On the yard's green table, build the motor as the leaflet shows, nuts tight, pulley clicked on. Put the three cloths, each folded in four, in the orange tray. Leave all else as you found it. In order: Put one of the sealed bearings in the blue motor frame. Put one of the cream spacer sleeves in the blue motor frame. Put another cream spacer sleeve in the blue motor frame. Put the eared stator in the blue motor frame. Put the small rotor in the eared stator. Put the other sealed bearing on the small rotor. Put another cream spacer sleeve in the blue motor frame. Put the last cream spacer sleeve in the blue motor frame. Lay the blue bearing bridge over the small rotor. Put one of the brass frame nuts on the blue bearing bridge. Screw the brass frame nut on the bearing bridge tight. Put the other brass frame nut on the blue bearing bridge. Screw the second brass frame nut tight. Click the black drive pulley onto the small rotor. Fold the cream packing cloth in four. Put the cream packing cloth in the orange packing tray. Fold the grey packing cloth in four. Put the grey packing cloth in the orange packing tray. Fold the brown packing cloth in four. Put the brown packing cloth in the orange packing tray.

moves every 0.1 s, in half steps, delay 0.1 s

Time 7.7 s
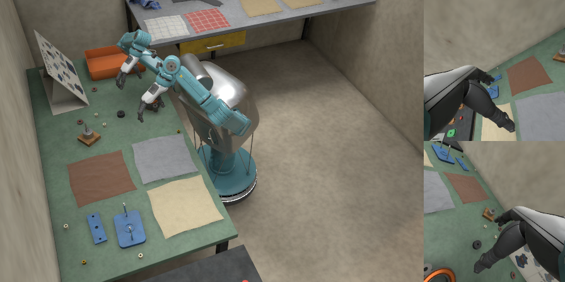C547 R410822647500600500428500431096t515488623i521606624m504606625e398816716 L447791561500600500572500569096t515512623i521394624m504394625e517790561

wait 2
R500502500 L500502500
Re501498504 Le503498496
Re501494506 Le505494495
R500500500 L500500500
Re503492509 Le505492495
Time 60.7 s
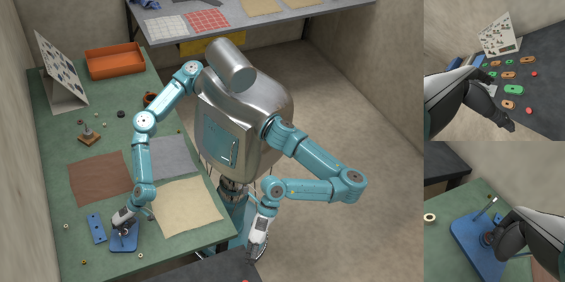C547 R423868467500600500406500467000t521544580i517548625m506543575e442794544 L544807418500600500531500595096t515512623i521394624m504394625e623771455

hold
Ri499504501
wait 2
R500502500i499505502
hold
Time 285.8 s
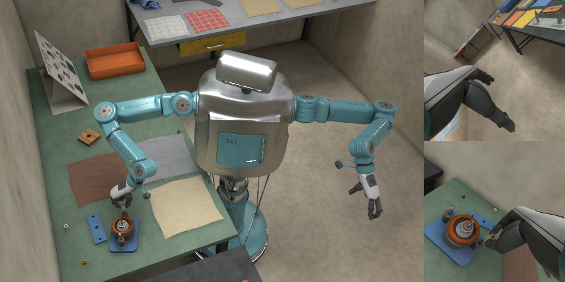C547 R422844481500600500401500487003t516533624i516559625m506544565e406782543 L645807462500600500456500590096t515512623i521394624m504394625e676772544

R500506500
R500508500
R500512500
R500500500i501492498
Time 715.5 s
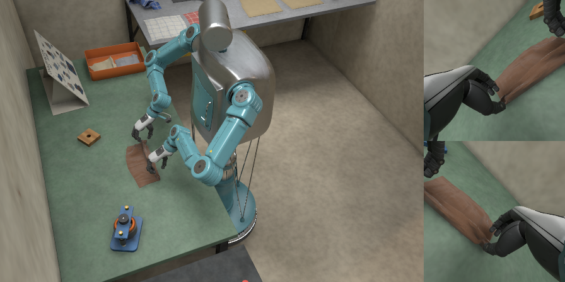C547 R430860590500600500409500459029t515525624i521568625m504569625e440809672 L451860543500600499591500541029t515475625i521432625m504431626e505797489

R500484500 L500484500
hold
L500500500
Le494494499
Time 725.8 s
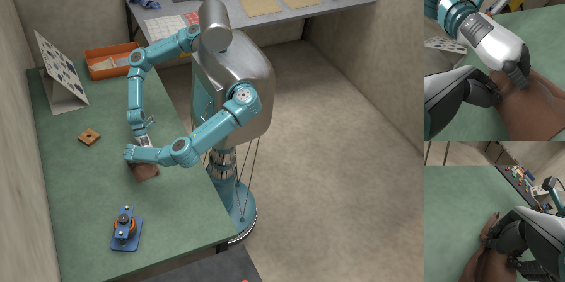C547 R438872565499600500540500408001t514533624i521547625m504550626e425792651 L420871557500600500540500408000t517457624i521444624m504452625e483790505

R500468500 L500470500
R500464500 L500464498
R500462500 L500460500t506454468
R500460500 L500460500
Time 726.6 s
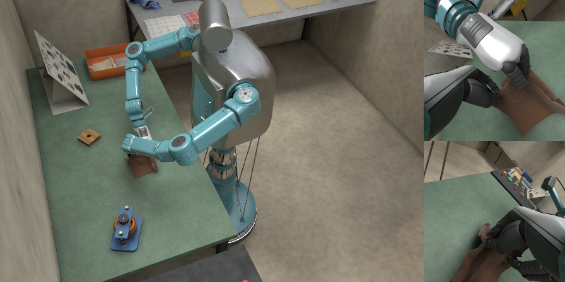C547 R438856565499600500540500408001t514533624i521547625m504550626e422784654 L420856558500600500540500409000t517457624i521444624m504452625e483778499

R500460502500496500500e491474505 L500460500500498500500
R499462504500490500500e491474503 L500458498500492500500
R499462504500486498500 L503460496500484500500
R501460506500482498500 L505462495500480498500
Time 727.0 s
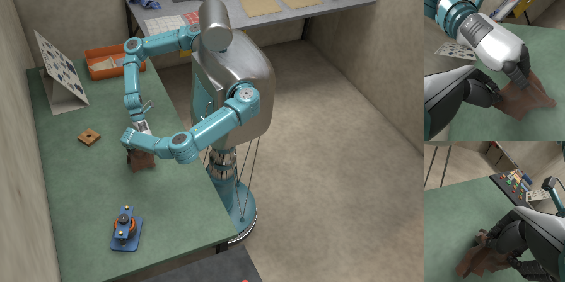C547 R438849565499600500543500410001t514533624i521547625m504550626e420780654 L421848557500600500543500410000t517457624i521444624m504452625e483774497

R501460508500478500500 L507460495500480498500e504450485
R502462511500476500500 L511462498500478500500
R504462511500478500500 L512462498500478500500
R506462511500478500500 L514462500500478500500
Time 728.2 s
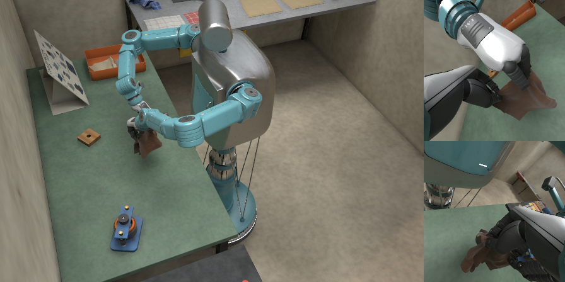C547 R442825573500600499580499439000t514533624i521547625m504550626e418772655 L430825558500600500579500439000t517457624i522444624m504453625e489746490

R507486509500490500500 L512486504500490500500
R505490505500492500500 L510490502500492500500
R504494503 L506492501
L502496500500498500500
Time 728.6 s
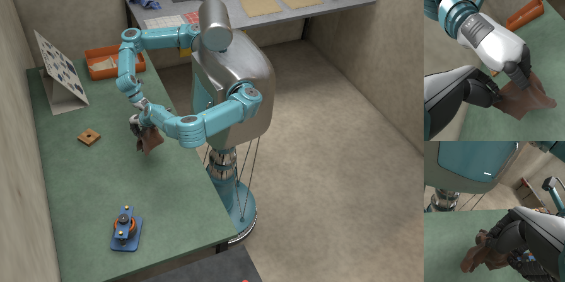C547 R444822574500600499584499446000t514533624i521547625m504549626e418769655 L433822559500600500584500446000t517457624i522444624m504453625e490745489

L500500500
hold
hold
hold
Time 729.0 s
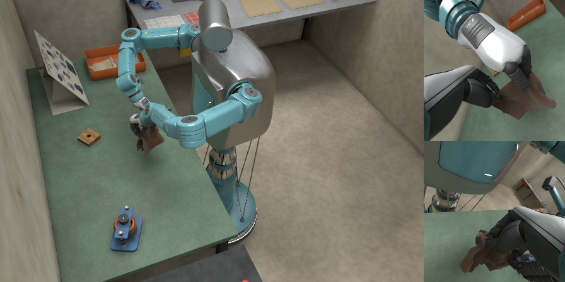C547 R444822574500600499584499446000t514533624i521547625m504549626e418769655 L433821559500600500584500447000t517457624i522444624m504453625e490745489

hold
R503500496 L503502496
R506502491 L504504490500502500500
R507506483500502500500 L507506483
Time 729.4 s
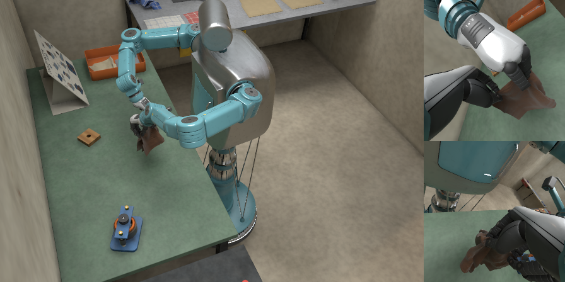C547 R445822573500600499584499446000t514533624i521547625m504549626e418769655 L434822558500600500584500446000t517457624i522444624m504453625e491745488

R510508477 L509506479500502500500
R513508472500504500500 L510508473500504500500
R513510468500506500500 L511510469500506500500
R516512462500506500500 L514510464500506500500
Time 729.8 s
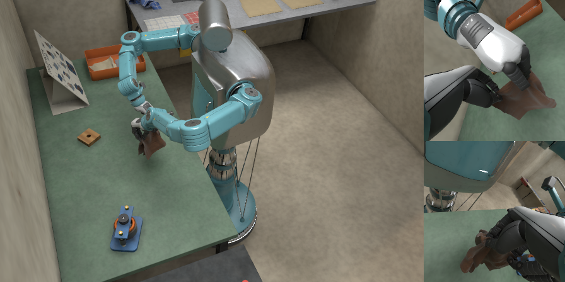C547 R447824568500600499583500444000t514533624i521547625m504549626e418771649 L436823552500600500583500444000t517457624i522444624m504453625e495746485

R519512456500506500500 L516512460500506500500e530492478
R522514453500506500500 L517514456500506498500
R522514453500506500500e505498456 L517514456500506498500
R519514454500506500500e507500459 L515512456500506500500e534510477
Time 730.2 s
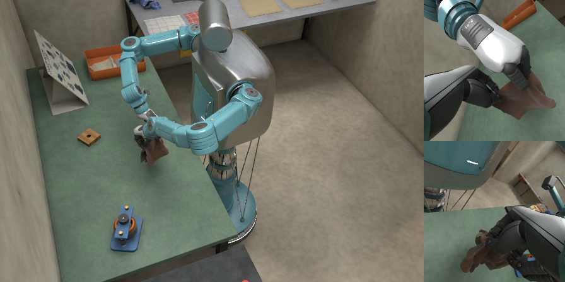C547 R451827558500600500580500440000t514533624i521547625m504549626e419772640 L439826543500600500580500440000t517457624i522444624m504453625e501745480

R519512456500506500500e508502461 L517512458500506500500e537520473
R519512458498506500500e510508463 L516512462500506500500e536526475
R516510464498506500500 L514512466500506500500e532524479
R513510472 L511510471e524518488
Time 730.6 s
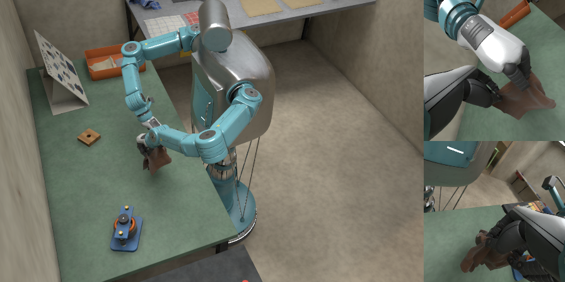C547 R455829550500600500578499437000t514533624i521547625m504549626e421772633 L442828536500600500578500437000t517457624i522444624m504453625e507748476

R510506477500504502500 L508508477498504500500
R509504481 L505504483
R506508487500502500500 L506508489
R501502492 L501502494
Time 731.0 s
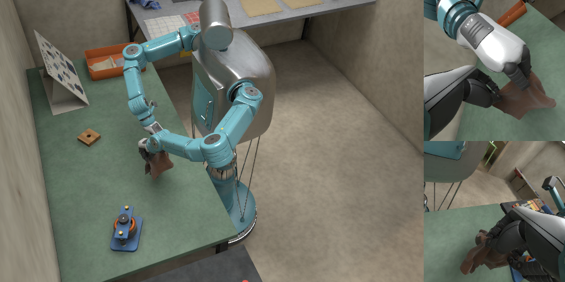C547 R457831545500600500576500435000t514533624i521547625m504549626e423773628 L444830531500600499576500435000t517457624i522444624m504453625e512751474

L500500498
hold
hold
hold
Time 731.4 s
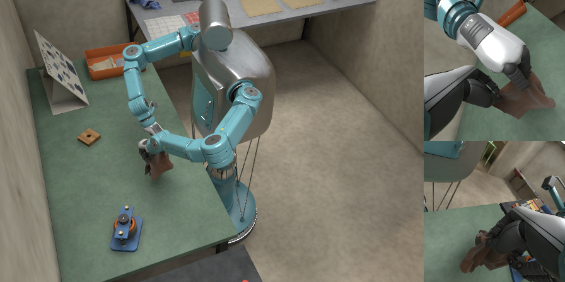C547 R457831545500600499576500435000t514533624i521547625m504549626e423773628 L444830531500600499576500435000t517457624i522444624m504453625e512751474

B500498499
B500493497
B500486493
B500478489
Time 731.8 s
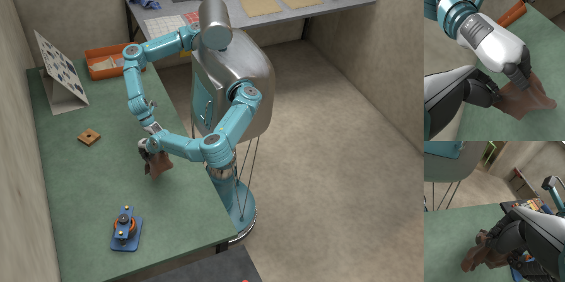C547 R456831548500600500575500434000t514533624i521547625m504549626e422773631 L443830534500600500575500434000t517457624i522444624m504453625e509751477

B500470486
B500463482
B500457479
B500451476
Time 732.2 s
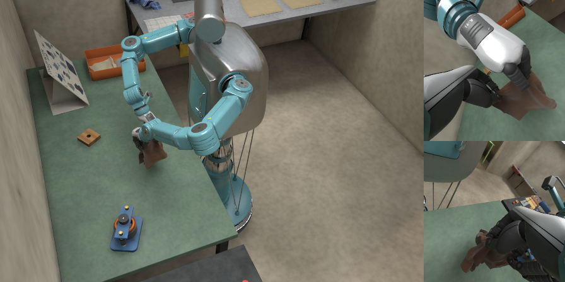C547 R448831563500600499572500431000t514533624i521547625m504549626e419773645 L434830550500600500572500431000t517457624i522444624m504453625e500751487

B499446474
B499441471
B499438469
R500500502 B499435468
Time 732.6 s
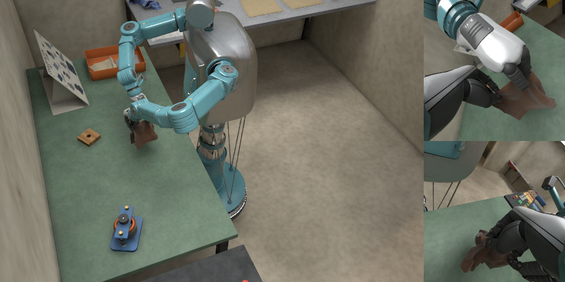C547 R435831593500600499566500425000t514533624i521547625m504549626e414773676 L421830582500600500566500425000t517457624i522444624m504453625e482750512

B499432467
B499431466
B499430466
B499431466
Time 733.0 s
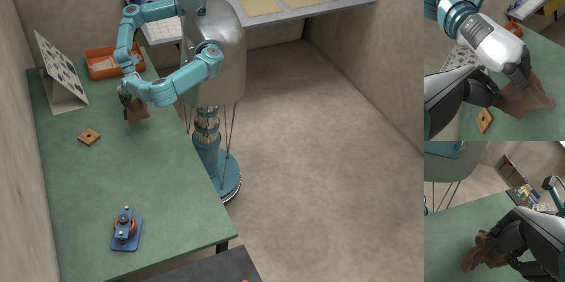C547 R423831632500600499558500419000t514533624i521547625m504550626e411773715 L408830621500600499558500419000t517457624i522444624m504453625e462750545

B499432467
B499435468
B499438469
B499441471
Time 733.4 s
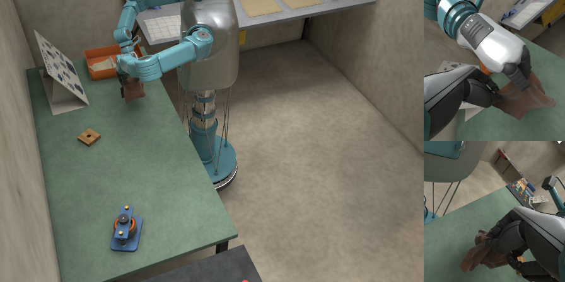C547 R416831670500600499549499413000t514533624i521547625m504550626e412773755 L399830661500600499550499413000t517457624i522443624m504453625e445750580

B499446474
B500451476
B500457479
B500464482
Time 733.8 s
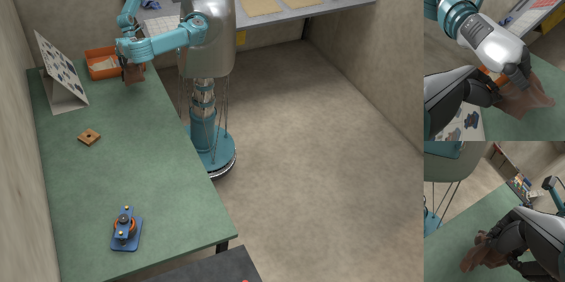C547 R413831703500600499542499409000t514533624i521547624m504550626e417773793 L395830696500600499542499409000t517457624i522443624m504453625e432750615

B500471485
B500478489
B500485493
hold
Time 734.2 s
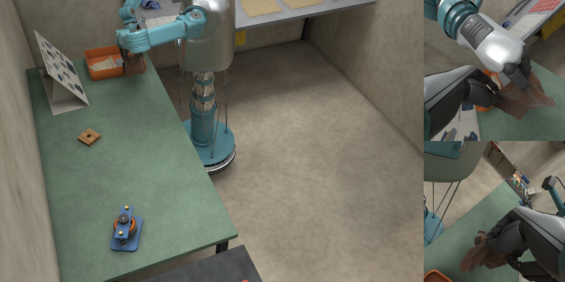C547 R412831717500600499538499408000t514533624i521547624m504550626e420773806 L394830710500600499539499408000t517457624i522443624m504453625e429750628

hold
Ri495468479
hold
hold
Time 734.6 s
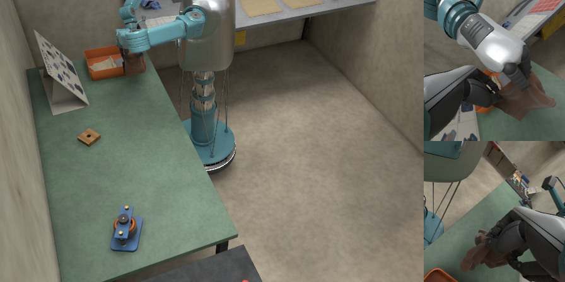C547 R412831716500600499538500408000t514533624i521547624m504550626e419773806 L394830710500600500539500408000t517457624i522443624m504453625e429750628

hold
hold
hold
hold
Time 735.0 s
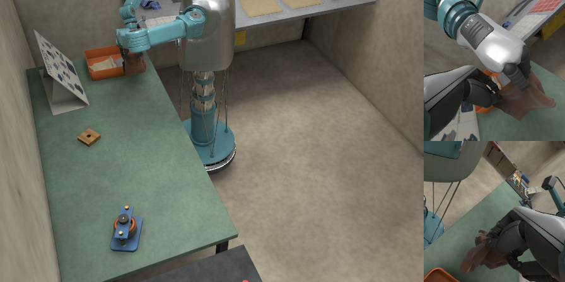C547 R412831717500600499538500408000t514533624i521547624m504550626e420773806 L394830710500600500539500408000t517457624i522443624m504453625e429750628

hold
hold
hold
hold
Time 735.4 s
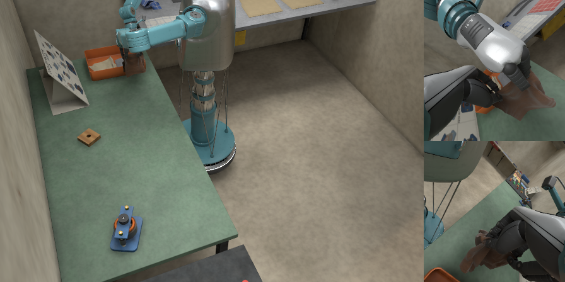C547 R412831717500600499538500408000t514533624i521547624m504550626e420773806 L394830710500600500539500408000t517457624i522443624m504453625e429750629

hold
hold
hold
R500504500 L500504500
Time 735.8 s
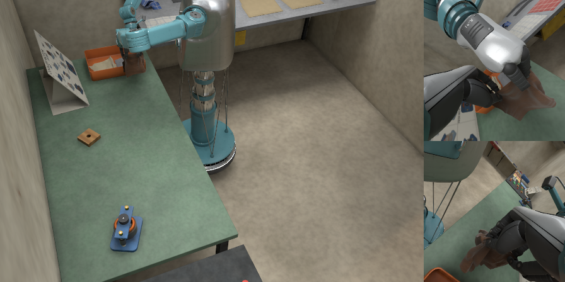C547 R412831717500600499538500408000t514533624i521547624m504550626e420773806 L394830710500600500539500408000t517457624i522443624m504453625e429750629

R500508500 L500508500
R498512500 L500512500
R498516500 L498516500
R498522500 L498522500
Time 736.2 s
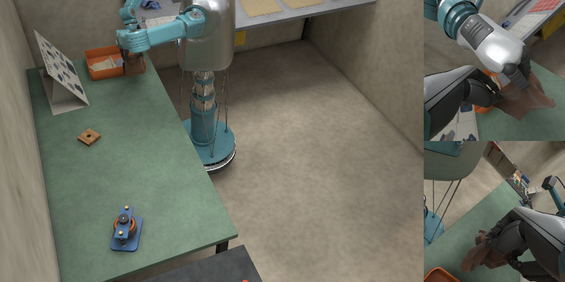C547 R412833717500600499538500408000t514533624i521547624m504550626e420774806 L394832710500600500539500408000t517457624i522443624m504453625e428751629

R498526500 L498526500
R496530501 L498530502
R495532505 L495532505
R494530513 L492530513
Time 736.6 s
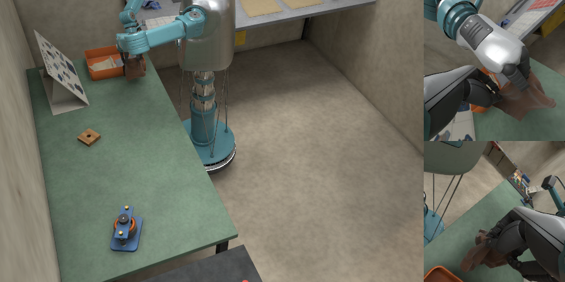C547 R411839717500600499538500408000t514533624i521547624m504550626e421778805 L394839711500600500539500408000t517457624i522443624m504453625e427756631

R491526519 L491526519
R488522524 L490520525
R489516529 L489516529
R489510533 L487512530
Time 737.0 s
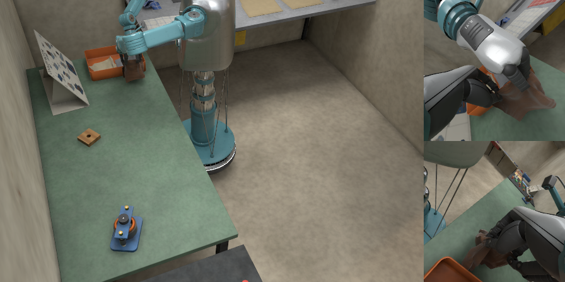C547 R409844722500600499538500408000t514533624i521547624m504550626e422781808 L391844716500600499539500408000t517457624i522443624m504453625e423759636

R489508533 L489508533
R489508533e504496523 L489506533
R489508533 L489506533
R487506532 L487506532
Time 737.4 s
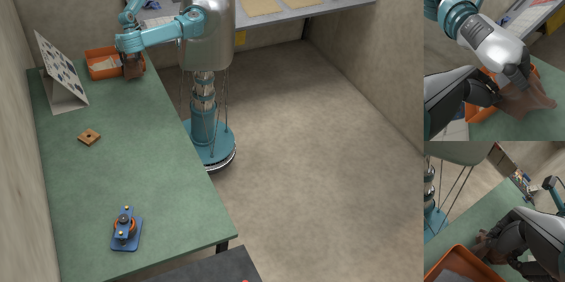C547 R407845728500600499538499408000t514533624i521547624m504550626e423781812 L389845722500600499539500408000t517457624i522443624m504453625e420761640

R487506532 L487506532e485502532
R489504533 L489504533e484500534
R489504533 L489504533
R489504533 L489504533
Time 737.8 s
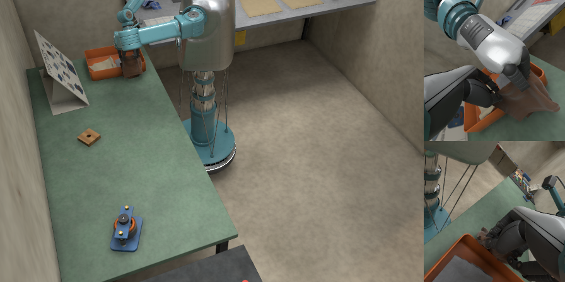C547 R404847735500600499538500408000t514533624i521547624m504550626e424781817 L387846729500600499539500408000t517457624i522443624m504453625e417761647

R488504535 L489504533
R488504535 L489504533
R487504532 L487504532
R489504529 L489502529
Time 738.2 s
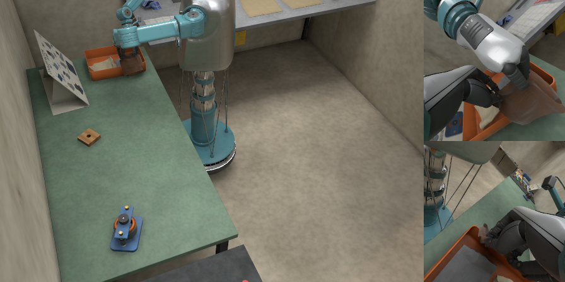C547 R402847742500600499538499408000t514533624i521547624m504550626e426782822 L384847736500600499538500408000t517457624i522443624m504453625e415763654

R492502525 L492502525
R493502521 L493502521
R493502517 L493502517
R494502513 L494502513
